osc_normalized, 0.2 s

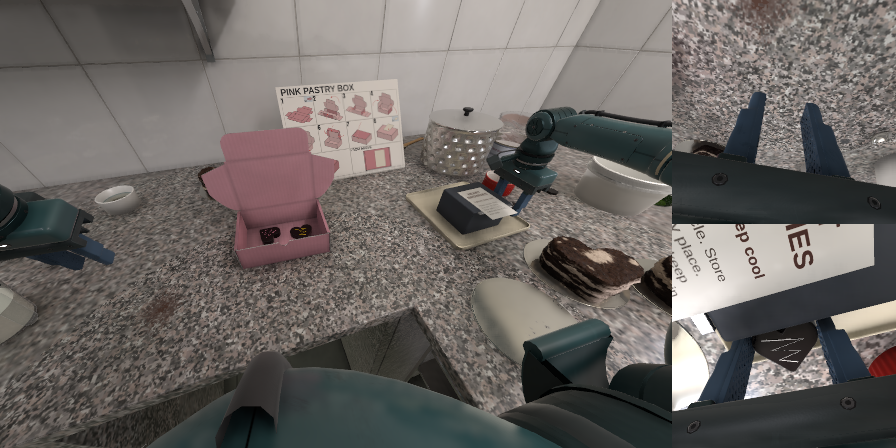R 456 -587 48, -1 -8 -100, 100 1 -1, 52. L 424 290 139, 34 0 -94, 0 100 0, 31. Base. Head -15 42. Camera 110 -22 412, 72 -19 -67, -26 -97 0

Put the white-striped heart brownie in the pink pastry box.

[0.006, 0.047, 0.247, 0.000, 0.000, 0.000, 0.06, 0.000, 0.000, 0.000, 0.000, 0.000, 0.000, 0.45, 0.000, 0.000, 0.000, 0.000, 0.000]
